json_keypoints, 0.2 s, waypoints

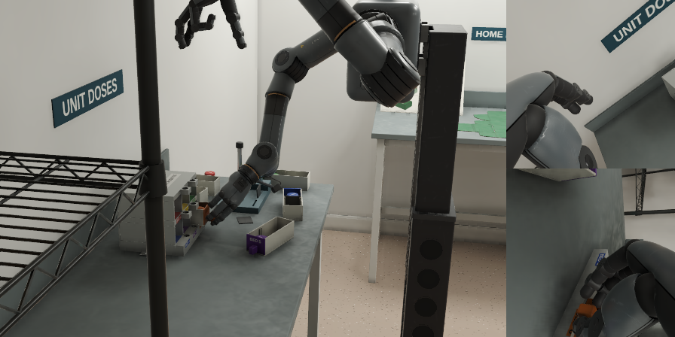R 479 120 51, 69 -1 -72, 1 100 0, 21, tips 16 28 124, 25 66 124, 6 66 124, -13 40 67. L 375 487 589, 0 0 -100, -100 0 0, 96, tips 17 13 122, 29 -106 123, 6 -107 125, -13 -40 67. Base. Camera 8 1807 771, 20 -93 -31, -98 -21 0
{"right": {"points": [396.3, 120.5, 137.6, 478.9, 99.1, 50.7, 479.3, 140.5, 50.8], "thumb": [16.5, 28.0, 123.7], "index": [25.3, 66.1, 124.5], "middle": [5.6, 65.7, 124.3], "ring": [-13.1, 40.2, 67.2]}, "left": {"points": [375.1, 487.2, 708.8, 317.1, 487.2, 588.8, 433.1, 487.1, 588.8], "thumb": [16.8, 13.0, 121.8], "index": [29.1, -106.0, 123.5], "middle": [5.6, -106.9, 124.6], "ring": [-13.1, -40.1, 66.7]}, "base": [0.0, 0.0, 0.000]}

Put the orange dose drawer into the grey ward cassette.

{"right": {"points": [396.3, 120.5, 137.6, 478.9, 103.7, 50.7, 479.2, 135.8, 50.7], "thumb": [16.5, 34.0, 123.7], "index": [25.3, 62.8, 124.4], "middle": [5.6, 62.4, 124.3], "ring": [-13.1, 40.2, 67.4]}, "left": {"points": [375.0, 487.3, 708.7, 317.1, 487.4, 588.7, 433.1, 487.3, 588.7], "thumb": [16.9, 12.7, 121.9], "ring": [-12.9, -40.2, 66.6]}}
